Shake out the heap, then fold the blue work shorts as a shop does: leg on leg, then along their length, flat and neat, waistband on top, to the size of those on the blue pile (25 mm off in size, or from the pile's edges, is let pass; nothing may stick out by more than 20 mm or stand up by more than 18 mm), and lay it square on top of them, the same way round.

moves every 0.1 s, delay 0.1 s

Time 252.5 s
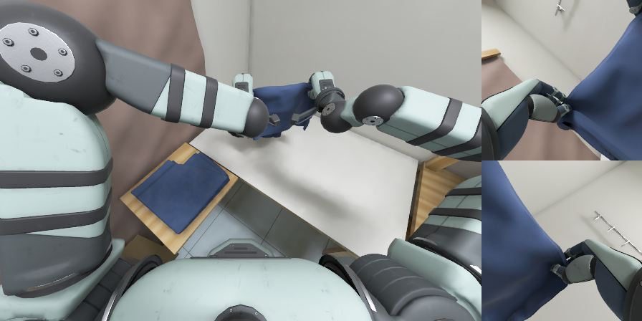C558 R555578365513572568497432573001t517536603i517552607m501547605r489541602e608551279 L504578363506573568503568427000t514462602i518449606m502453605r490457603e457522289 E500557

Rt502536475 B500501530
B500501517
B500499508
B499496509
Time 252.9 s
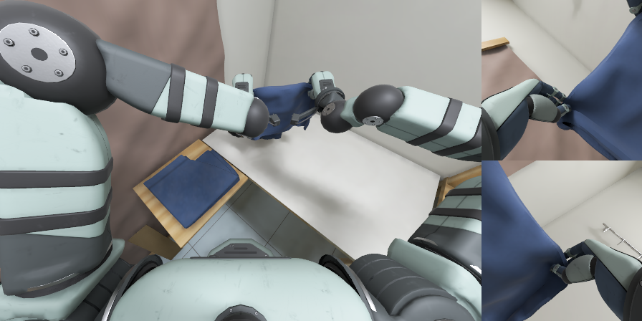C558 R555578365513572568497432573001t517536603i517552607m500547605r489541602e608551279 L504578363506573568503568427000t514462602i518449606m502453605r490457603e457522289 E500557

B498492519
B498488531
B497483543
B496479553
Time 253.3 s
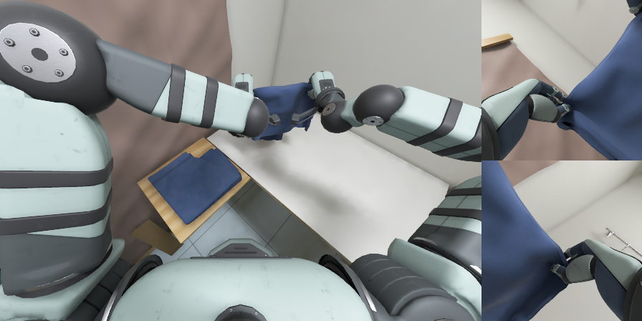C558 R555578365513572568497432573001t517536603i517552607m500547605r489541602e608551279 L504578363506573568503568427000t514462602i518449606m502453605r490457603e457522289 E500557

B495475562
B496473569
B495470575
B495469579
